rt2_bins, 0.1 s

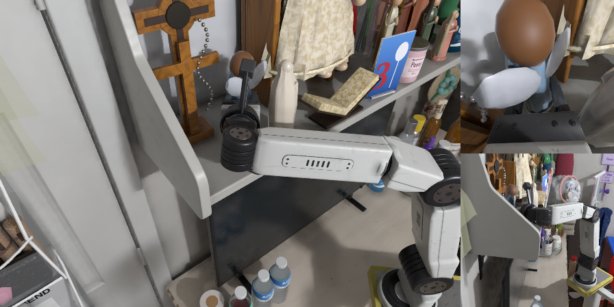R 547 -121 67, 11 -99 -14, -99 -11 0, 40. Camera 466 451 438, 14 -73 -67, -99 -16 -3

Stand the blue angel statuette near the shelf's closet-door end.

0 128 139 128 128 128 139 254
